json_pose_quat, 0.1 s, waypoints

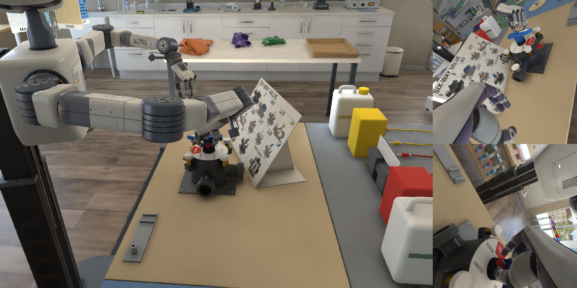R 517 -83 982, 9 43 -90, -98 19 -1, 13, tips 15 27 124, 15 67 126, 7 43 72, -10 41 63, -22 39 57. L 483 291 1024, 0 0 -100, -57 82 0, 35, tips 15 -22 124, 23 -71 125, 7 -72 125, -10 -40 66, -21 -40 59. Base. Camera 358 -1137 1552, 16 87 -47, 98 -19 -2
{"right": {"position": [0.517, -0.083, 0.982], "rotation": [0.175, -0.619, 0.753, 0.140], "gripper": 0.013, "thumb": [0.015, 0.027, 0.124], "index": [0.015, 0.067, 0.126], "middle": [0.007, 0.043, 0.072], "ring": [-0.010, 0.041, 0.063], "little": [-0.022, 0.039, 0.057]}, "left": {"position": [0.483, 0.291, 1.024], "rotation": [0.001, 0.300, -0.954, -0.001], "gripper": 0.035, "thumb": [0.015, -0.022, 0.124], "index": [0.023, -0.071, 0.125], "middle": [0.007, -0.072, 0.125], "ring": [-0.010, -0.040, 0.066], "little": [-0.021, -0.040, 0.059]}, "base": [0.000, 0.000, 0.000]}

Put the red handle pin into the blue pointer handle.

{"right": {"position": [0.515, -0.092, 1.020], "rotation": [0.173, -0.617, 0.755, 0.139], "gripper": 0.020, "thumb": [0.015, 0.017, 0.124], "index": [0.015, 0.076, 0.126], "middle": [0.007, 0.043, 0.074], "ring": [-0.010, 0.041, 0.065], "little": [-0.021, 0.039, 0.059]}, "left": {"position": [0.482, 0.291, 1.024], "index": [0.024, -0.072, 0.126]}}
